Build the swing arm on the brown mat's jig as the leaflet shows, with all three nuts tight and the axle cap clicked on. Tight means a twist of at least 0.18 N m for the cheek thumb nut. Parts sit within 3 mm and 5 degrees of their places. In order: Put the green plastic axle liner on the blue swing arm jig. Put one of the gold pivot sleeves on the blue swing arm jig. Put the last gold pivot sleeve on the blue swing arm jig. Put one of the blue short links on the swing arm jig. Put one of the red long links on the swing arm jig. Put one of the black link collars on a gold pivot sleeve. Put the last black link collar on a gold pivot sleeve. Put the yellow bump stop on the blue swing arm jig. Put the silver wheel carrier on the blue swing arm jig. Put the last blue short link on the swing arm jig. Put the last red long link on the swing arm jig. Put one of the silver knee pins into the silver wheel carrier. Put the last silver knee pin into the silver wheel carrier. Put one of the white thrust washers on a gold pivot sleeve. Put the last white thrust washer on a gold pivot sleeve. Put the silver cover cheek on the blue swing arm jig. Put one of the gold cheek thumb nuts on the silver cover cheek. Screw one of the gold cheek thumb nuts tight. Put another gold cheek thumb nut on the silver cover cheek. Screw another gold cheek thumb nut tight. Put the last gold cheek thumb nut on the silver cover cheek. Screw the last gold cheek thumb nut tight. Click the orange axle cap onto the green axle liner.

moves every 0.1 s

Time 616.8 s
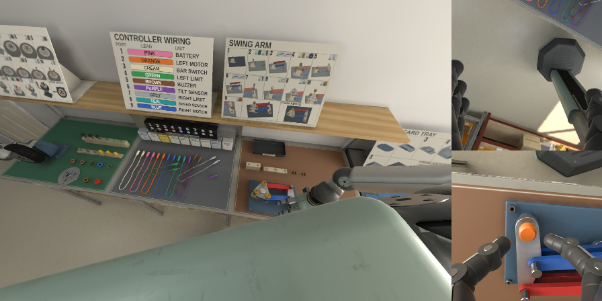C556 R587686296496600501400496498039t500472644i523592637m500528646r477594636e639560276 L379558283500600500597500523126t500576645i523426647m500426647r477426647e388482208 E487556

R508487497t500487501i500510493m500511501r500510493
R511485497i500508494r500507495
R511483497i500504496
R512483497r500501499
R512482497i500504497r500501499
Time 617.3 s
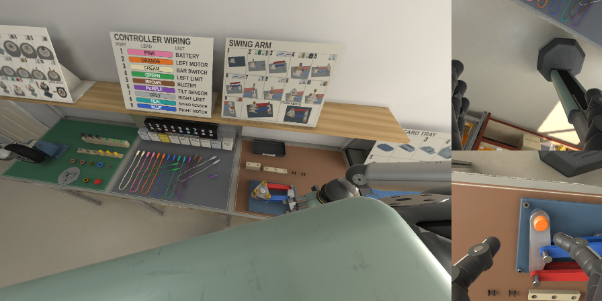C556 R593678295496600501400496498058t500461645i523599632m500537647r477602630e641550273 L379558283500600500597500523126t500576645i523426647m500426647r477426647e388482208 E487556

R512481497i500502498
R511483498i500504497e502482489
R510486498e501485491
R508489498i500501499e500488494
R505493497
